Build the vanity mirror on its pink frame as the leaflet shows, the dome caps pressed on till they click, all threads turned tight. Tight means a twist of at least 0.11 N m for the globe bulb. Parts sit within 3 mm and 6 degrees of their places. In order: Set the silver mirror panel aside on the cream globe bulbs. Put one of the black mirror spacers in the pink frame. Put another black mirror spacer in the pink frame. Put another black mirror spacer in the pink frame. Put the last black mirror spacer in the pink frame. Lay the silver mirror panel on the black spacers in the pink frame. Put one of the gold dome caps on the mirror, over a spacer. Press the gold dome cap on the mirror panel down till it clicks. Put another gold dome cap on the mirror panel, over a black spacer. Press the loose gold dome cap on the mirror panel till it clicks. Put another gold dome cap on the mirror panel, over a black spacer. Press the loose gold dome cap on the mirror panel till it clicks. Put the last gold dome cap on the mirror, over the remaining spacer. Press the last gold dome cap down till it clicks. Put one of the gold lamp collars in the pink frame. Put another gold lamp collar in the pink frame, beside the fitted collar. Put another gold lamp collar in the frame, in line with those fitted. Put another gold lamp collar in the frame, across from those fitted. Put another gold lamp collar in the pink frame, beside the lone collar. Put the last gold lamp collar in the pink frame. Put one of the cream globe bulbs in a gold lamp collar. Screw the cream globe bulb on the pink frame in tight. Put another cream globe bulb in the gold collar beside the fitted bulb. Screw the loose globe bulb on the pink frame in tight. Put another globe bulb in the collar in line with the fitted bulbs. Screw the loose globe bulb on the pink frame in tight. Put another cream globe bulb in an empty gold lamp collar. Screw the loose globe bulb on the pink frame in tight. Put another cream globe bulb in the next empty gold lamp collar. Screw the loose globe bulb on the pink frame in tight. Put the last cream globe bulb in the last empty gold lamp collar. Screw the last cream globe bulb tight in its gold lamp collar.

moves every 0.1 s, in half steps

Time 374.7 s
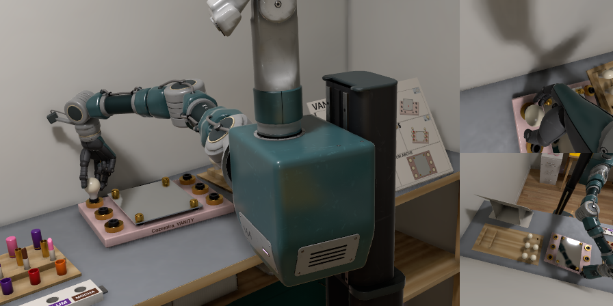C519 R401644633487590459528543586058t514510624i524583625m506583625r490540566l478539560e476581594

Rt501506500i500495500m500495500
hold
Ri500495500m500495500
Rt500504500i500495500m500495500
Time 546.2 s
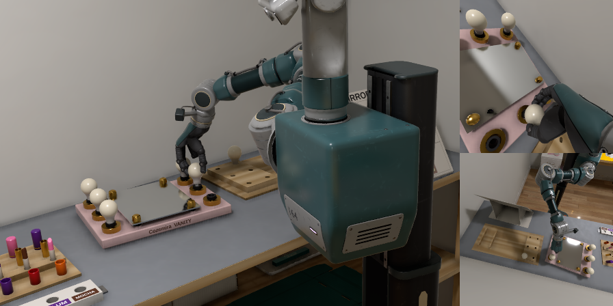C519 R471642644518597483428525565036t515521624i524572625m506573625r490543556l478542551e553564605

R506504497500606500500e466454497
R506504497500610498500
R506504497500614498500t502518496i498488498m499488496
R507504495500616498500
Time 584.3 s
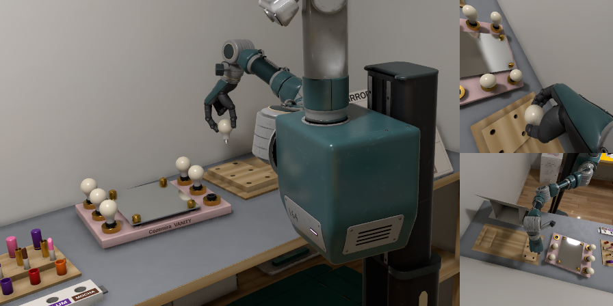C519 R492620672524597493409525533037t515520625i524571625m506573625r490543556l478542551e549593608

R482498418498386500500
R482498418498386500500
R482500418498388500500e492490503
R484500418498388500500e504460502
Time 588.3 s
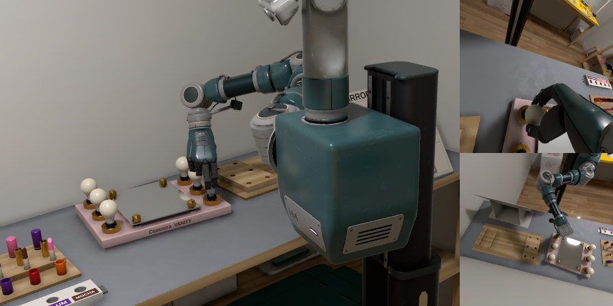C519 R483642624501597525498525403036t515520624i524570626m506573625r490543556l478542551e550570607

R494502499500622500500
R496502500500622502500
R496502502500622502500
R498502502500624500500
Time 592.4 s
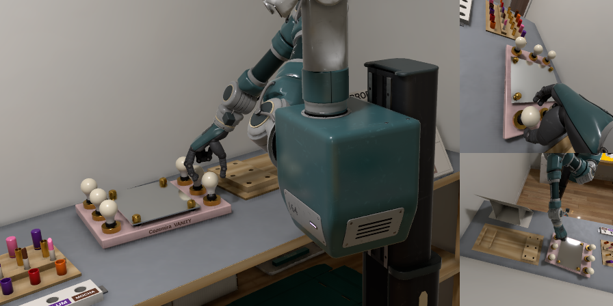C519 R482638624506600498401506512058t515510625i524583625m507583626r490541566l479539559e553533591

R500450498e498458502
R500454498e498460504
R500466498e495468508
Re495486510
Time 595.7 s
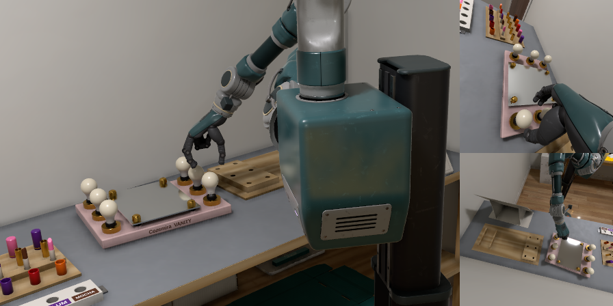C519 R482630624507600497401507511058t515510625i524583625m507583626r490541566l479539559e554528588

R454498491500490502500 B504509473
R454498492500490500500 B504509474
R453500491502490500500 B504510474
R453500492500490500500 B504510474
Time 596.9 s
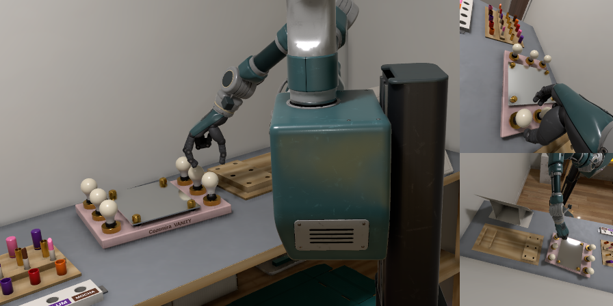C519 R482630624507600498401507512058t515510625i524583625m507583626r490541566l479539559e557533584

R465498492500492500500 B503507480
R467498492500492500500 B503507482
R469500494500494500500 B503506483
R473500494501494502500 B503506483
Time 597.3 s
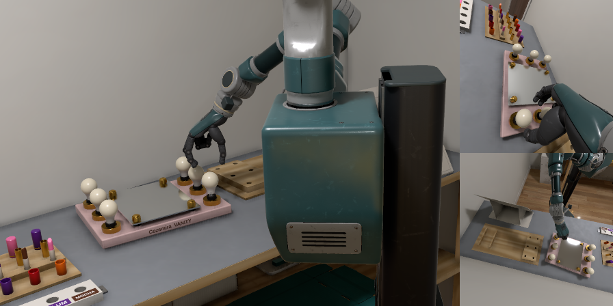C519 R482630624507600498401507512058t515510625i524583625m507583626r490541566l479539559e558535583

R475498494500494500500 B502505484
R478498495500494500500 B502505486
R480498496e484508508 B502505488
R482498495501496502500e486508507 B502504490
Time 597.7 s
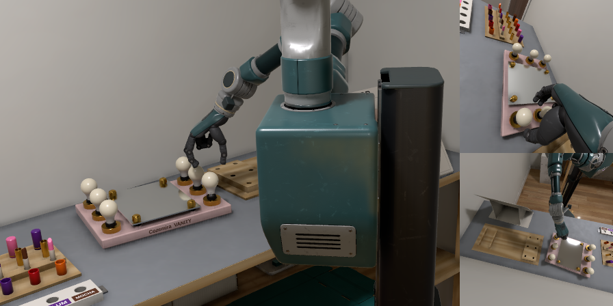C519 R483630624507600497401507512058t515510625i524583625m507583626r490541566l479539559e559537582

R484498495 B501503491
R487498496500496500500 B501502492
R492500497 B501502494
R494498497 B501502496
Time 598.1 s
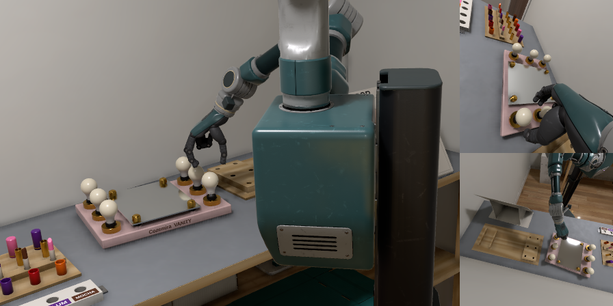C519 R483630624507600497401507512058t515510625i524583625m507583626r490541566l479539559e559537582

B500501498
hold
hold
hold
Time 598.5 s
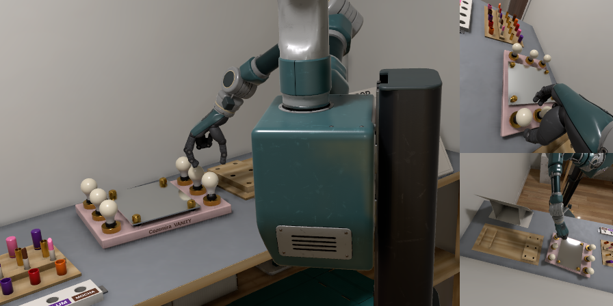C519 R483630624507600498401507512058t515510625i524583625m507583626r490541566l479539559e559537581

hold
hold
Re506512503
Re517526507
Re524536507
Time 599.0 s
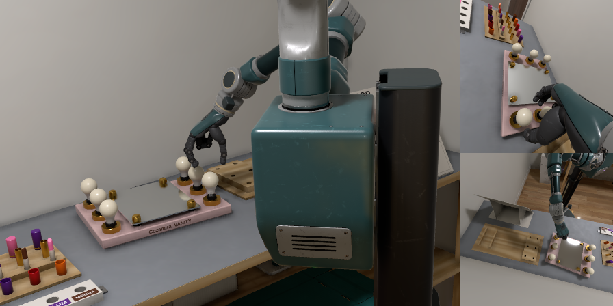C519 R483630624507600497401507512058t515510625i524583625m507583626r490541566l479539559e560539582

Re526538506
Re524542507
R503498496e526544506
R503500496e522544506
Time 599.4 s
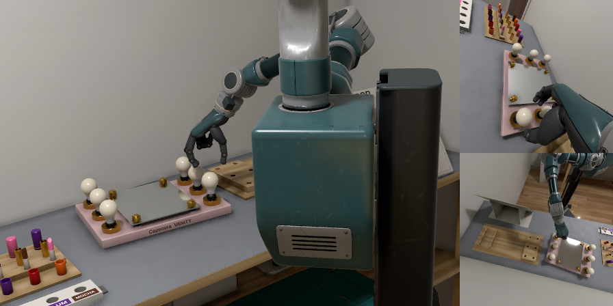C519 R483630624506600498401507512058t515510625i524583625m507583626r490541566l479539559e566546583

Re516538505
Re515542506
Re512538505
Re512540505
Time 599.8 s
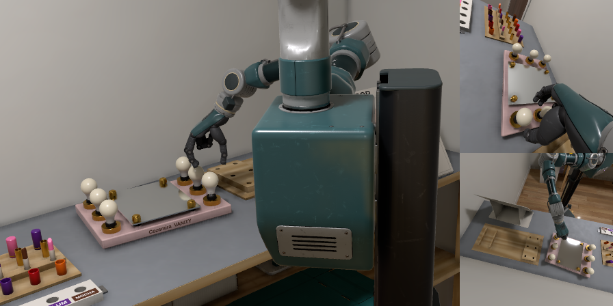C519 R483630624506600498401507512058t515510625i524583625m507583626r490541566l479539559e569553583

Re511538503
R501498497e511540503
Re506536503
Re507532501
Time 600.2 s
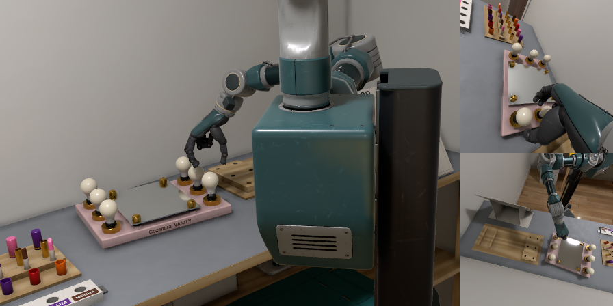C519 R483630624506600498401507512058t515510625i524583625m507583626r490541566l479539559e572560583

Re504534503
R501500497e504536503
Re502534504
hold
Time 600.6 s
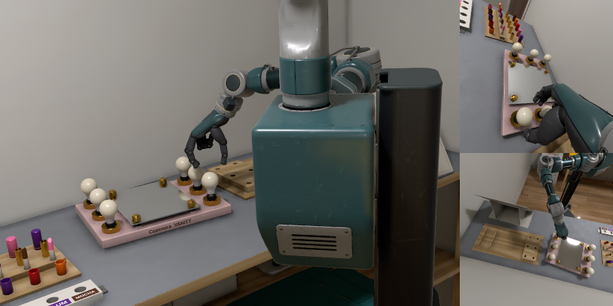C519 R483630624506600498401507512058t515510625i524583625m507583626r490541566l479539559e573567584

hold
hold
hold
R501498497499486498500t500499500i500501501m500501500
R500500496501466497500
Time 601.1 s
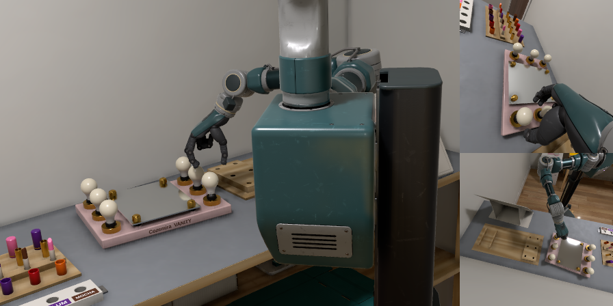C519 R483630624507600498401507511058t515510625i524583625m507583626r490541566l479539559e573568584

R498502496502436495500i500501500
R497504495502412495500
R497502495502400495500
R499504494503398494500
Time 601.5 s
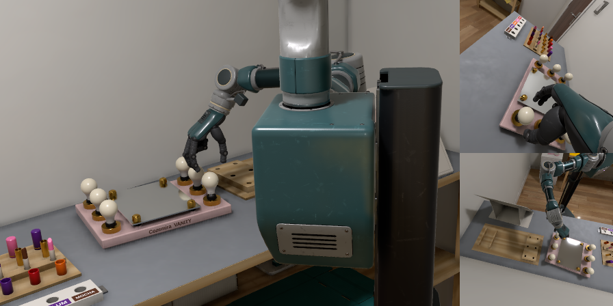C519 R483631624510599502407510465060t515510625i524584625m507584626r490541566l479539559e563570588

R502502495506396494500
R502504495506396494500
R502504495507398496500
R502504495507398496500
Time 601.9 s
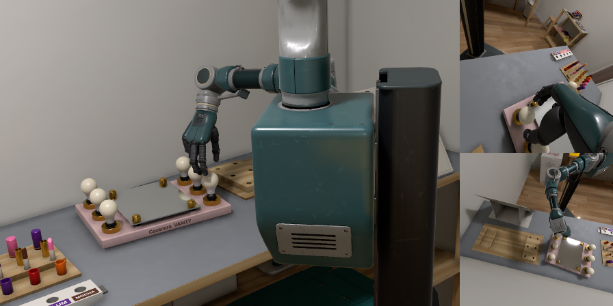C519 R482632624507599514462516409060t515510625i524585625m507584626r490541566l479539559e548572591

R504504495508398498500
R504504495509398500500
R504504495510398501500
R504502495508398502500
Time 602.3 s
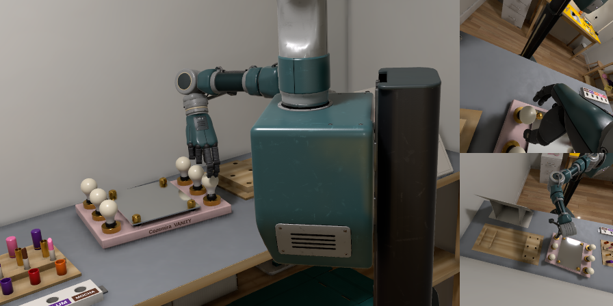C519 R482633624494598521531521407060t515510625i524585625m507584626r490541566l479539559e540574592

R505502497506408503500
R504502498504426503500
R504502498503456501500
R502500499
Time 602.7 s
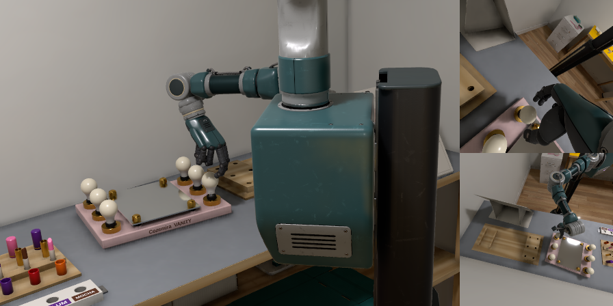C519 R482634624482597517573525436060t515510625i524585625m507584626r490541566l479539559e540574592

R502498499500498500500
hold
hold
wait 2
R504498495
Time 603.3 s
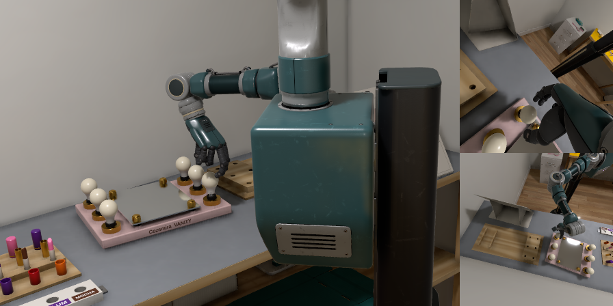C519 R482633624482597517573524436060t515510625i524585625m507584626r490541566l479539559e540574592

hold
hold
hold
R499514498
R499528498
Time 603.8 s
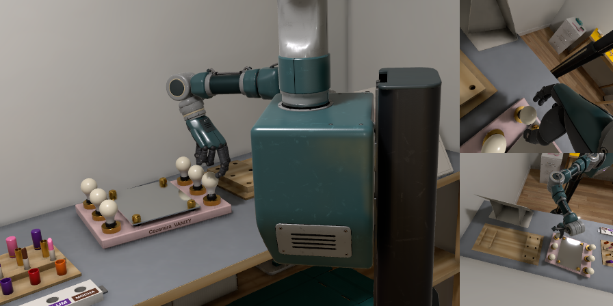C519 R483634624482597517573524436060t515510625i524585625m507584626r490541566l479539559e541574592

R499536498
R501534497
R503526496
R503516496
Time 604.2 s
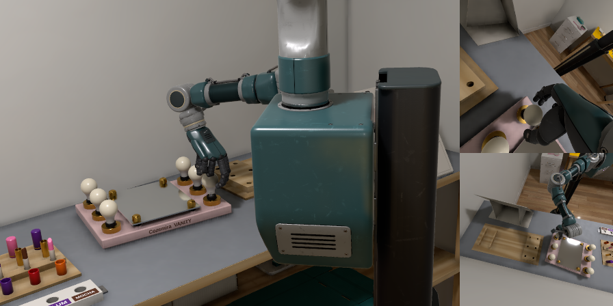C519 R482641624482597517573524436060t515510625i524585625m507584626r490541566l479539559e540575592

R501506497
hold
R501498497
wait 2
Rt500504500i500495500m500495500
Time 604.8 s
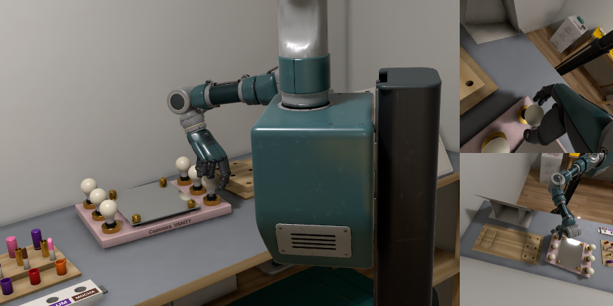C519 R482642624482597517573524436060t515510625i524585625m507584626r490541566l479539559e539575592

hold
Rt500504500i500495500m500495500
Rt500504500i500495500m500494500
Rt500504500i500495500m500494500
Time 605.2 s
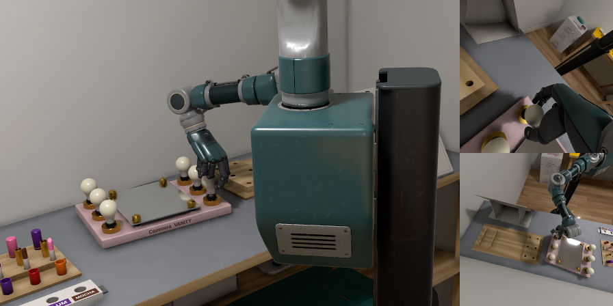C519 R482642624482597517573524436049t515514625i524579625m507578626r490541566l479539559e539575592

Rt500504500i500495500m500494500
Rt500504500i500495500m500494500
Rt500504500i500495500m500494500
Rt500505500i500495500m500499499
Rt500503499i499498499m500497498
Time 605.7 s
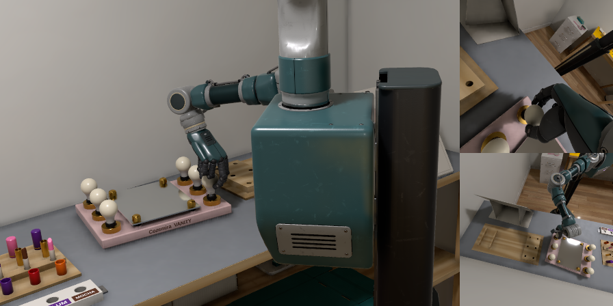C519 R483642624482597517573524436039t515519625i524572626m507573626r490541566l479539559e540575592

Rt500511498i499495499m499493498r500500498l500500498
Rt501515497i499493499m499490498r500500497
R501498497501512502500i499493499l501500497
R498498496501532502500i499492498m500491497r500500497
R498498496500562500500r500500497l501501498
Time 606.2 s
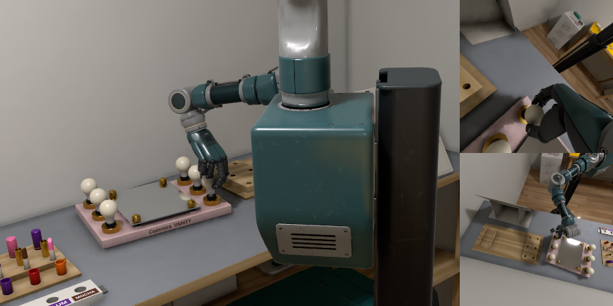C519 R482643624483597518569525432037t515520624i524572626m506571626r490540563l479540557e540575592

R495498496500594500500t501515497m500491497l500500498
R495498496501614502500t501517496i499491498m500490496r500500497l500500498
R496498497501622502500t501519496i498490498m500489496l500500498
R496498497501622502500i498489498m500488496r500501497l500501498
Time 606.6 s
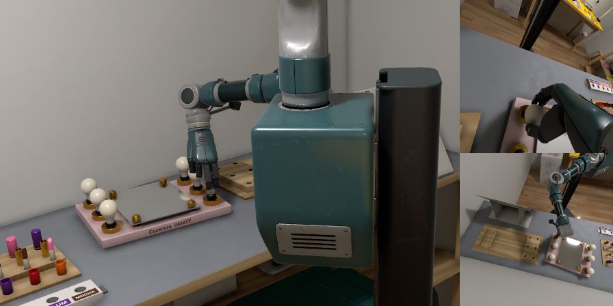C519 R482643624500597525504525403036t515521624i524572625m506572625r490540560l479540554e543575591

R496498500500622500500r500501497l500501498
R496498500501622502500l500501498
R496498502501622502500
R497498504501622502500r499501499l500501499
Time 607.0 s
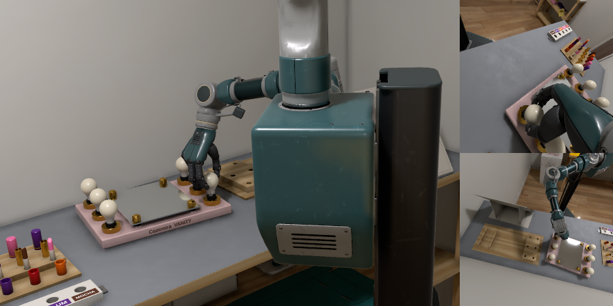C519 R482643624520597517430526434036t516520624i524572625m506571625r490541557l478541552e553572590

R499498503501620502500
R500498504501618502500e546484489
R502498504501612502500
R502498504501608502500t500520495m500489497r500501499
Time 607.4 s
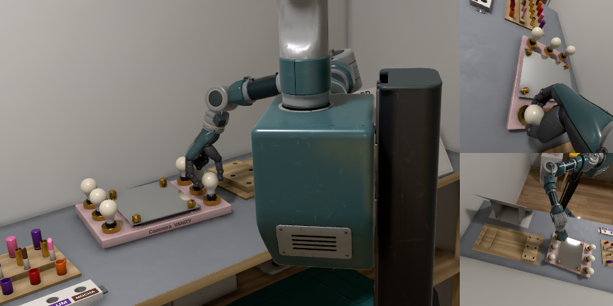C519 R482643624526597498404526506036t516520624i524572625m506571625r490542556l478542551e562568588

R504498503501604502500
R504498503501602502500e511500499
R504498503500602500500
R504498503500604500500
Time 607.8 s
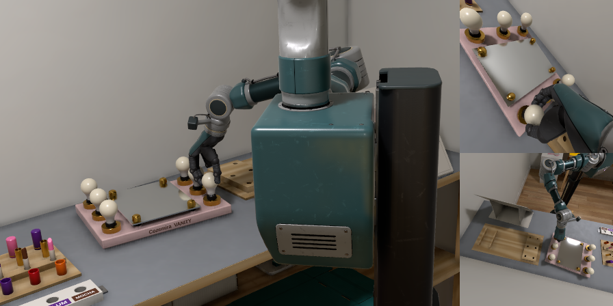C519 R482643624518597482431525568036t516520624i524572625m507571626r490543556l478542551e565567587

R504498500500610500500
R506498499500616500500
R506498499502620499500
R508498498502622499500
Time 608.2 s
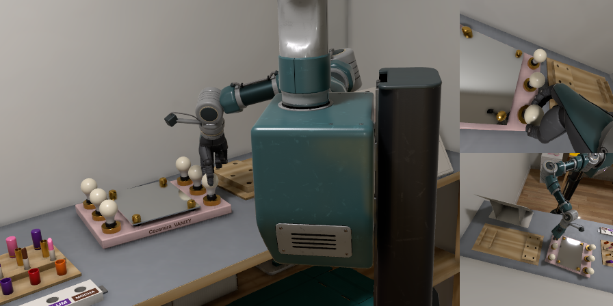C519 R482643624500597475499525597036t515520624i524571625m507571626r490543556l478542551e560569589

R507498496500622500500
R506498494500622500500
R506498494500620500500
R505498493500620500500
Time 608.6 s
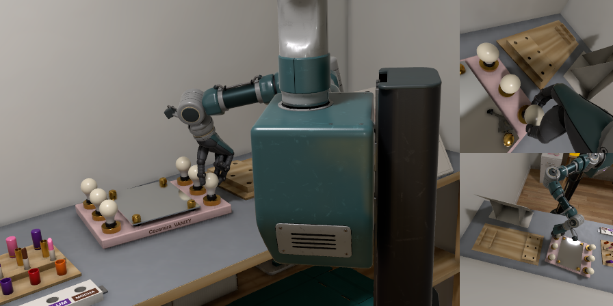C519 R482643625481597484572525565036t515520624i524571625m507571626r490543556l478542551e551573591

R503498494500612500500
R502498492502596499500
R502496495502568499500t501517496i499492498m499491497
R500498496500534500500t501515497i499493498m499492497
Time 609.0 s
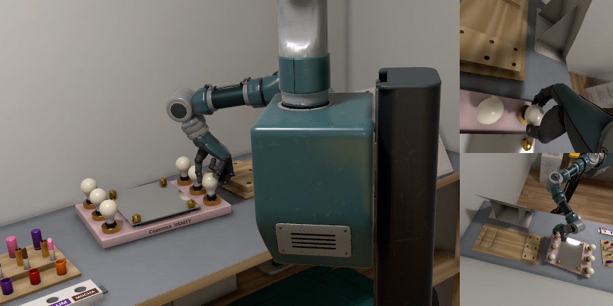C519 R482643624476597499597524506036t514520624i524571625m507571626r490543556l478542551e544576591

Rt502514497
Ri499493499
R501496497
hold
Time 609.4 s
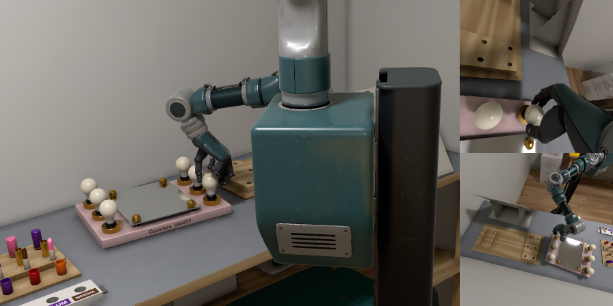C519 R482643624476597500597524502036t515520624i524572625m506571626r490543556l478542551e543576591

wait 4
Rt500507499i499496499m500496499
Rt500499500i500499500m500499500
R501496497500498500500i500501500m500501500
R501496497500494500500t500498500i500502500m500501500
R499496498500482500500t500498500i500502500m500502500
R500498500500466500500t500497500i500502500m500502500
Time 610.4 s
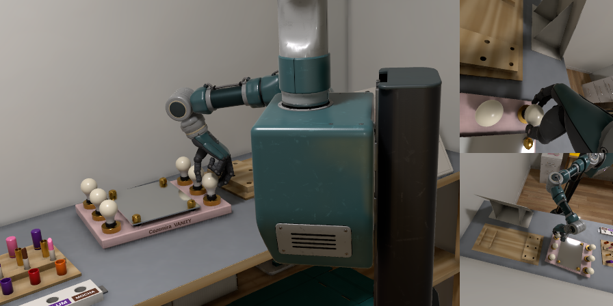C519 R482643624476597499597524507042t515518624i525575626m506574626r490543556l478542551e543576591

R501498502500432500500t500492500i500508500m500509499r500500503l501498502
R501498502500400500500i499509499m500511498r500499504l500499503
R501498502500382500500i499507500r500498507l501498506
R500498500500378500500i499502500m500502500l500500504
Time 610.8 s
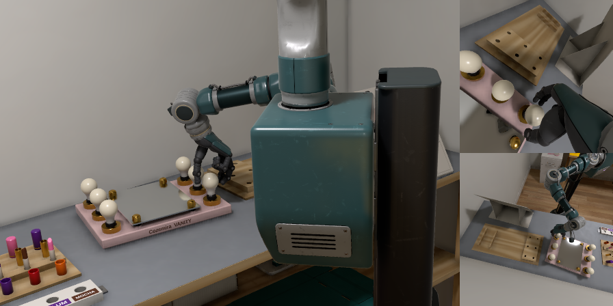C519 R482643625481597484575525561058t515511624i524584625m506585625r490541560l478540554e550573591

R497498499500378500500r500501503l500500502
R497498499501378502500i500499500r500500502l500500502
R496498497501378502500r500500502
R496498497500378500500e542488489
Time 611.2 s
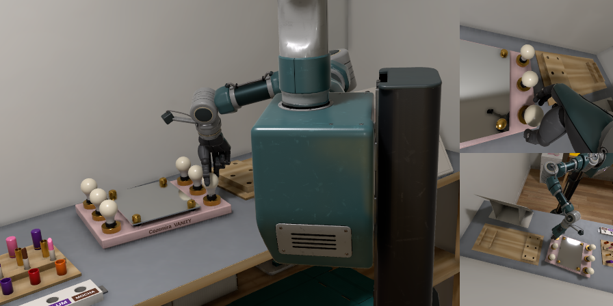C519 R482643624497597475513525596059t515510624i524583626m506584625r490541564l478540557e560568589

R495498496500382500500l501500501
R498498496500388500500r500499501
R500498496501392502500
R499500494501396502500l500499501
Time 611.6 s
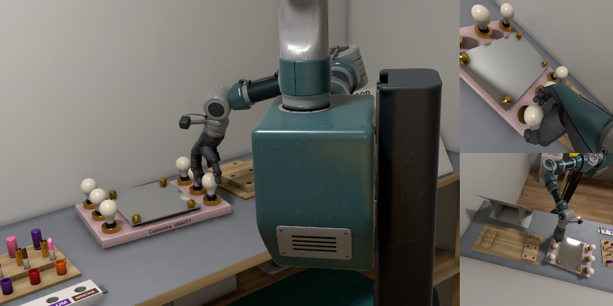C519 R482643624518597482433525569059t515510624i524583626m506584625r490540566l479540559e565566587

R500498496500398500500
R500498496500398500500
R499498494500396500500
R501500493500392500500
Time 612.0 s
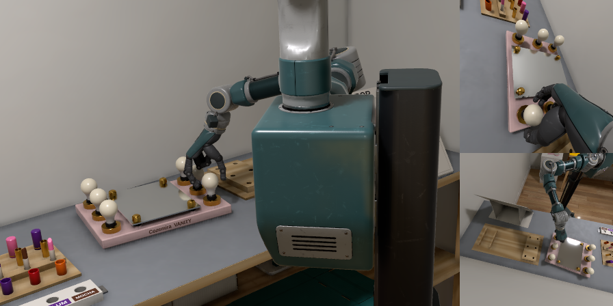C519 R482643624525597497404526509059t515510624i524583626m506584625r490540566l478539560e562568588

R502498492500386500500
R502498492500380500500
R502498492500378500500
R503498494500378500500e439520513
